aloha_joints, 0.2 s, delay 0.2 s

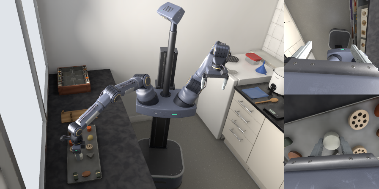R joints 28 70 -32 34 15 68 43, 557 -574 29, 0 0 -100, -100 -10 0, 45. L joints -19 15 3 60 -21 111 15, 428 208 517, 0 0 -100, 0 -100 0, 110. Torso joints 563. Base. Camera 1637 -205 1248, -83 1 -56, -2 100 5
[-0.327, 0.266, 0.053, 1.053, -0.363, 1.935, 0.268, 1.00, 0.495, 1.214, -0.556, 0.587, 0.263, 1.178, 0.749, 0.41, 0.563, 0.000, 0.000, 0.000]

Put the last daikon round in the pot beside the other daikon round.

[-0.327, 0.265, 0.053, 1.054, -0.363, 1.934, 0.268, 1.00, 0.493, 1.206, -0.557, 0.587, 0.261, 1.187, 0.749, 0.38, 0.563, 0.000, 0.000, 0.000]
